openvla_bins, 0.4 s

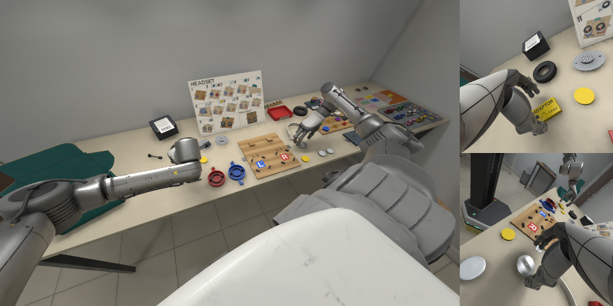R 395 -71 821, -2 65 76, -91 30 -28, 73, tips 11 6 134, 26 96 136, 7 95 135, -11 44 72. L -212 55 714, -2 64 77, 74 52 -41, 66, tips 12 -10 134, 26 -92 136, 7 -92 136, -11 -44 71. Base. Camera 628, 0 -65 -76

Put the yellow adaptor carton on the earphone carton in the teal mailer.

131 143 145 128 129 129 152 129 133 128 128 123 128 128 122 128 128 128 128 128 141 147 128 127 127 131 129 123 128 128 134 128 128 134 128 128 128 128 128 128 128
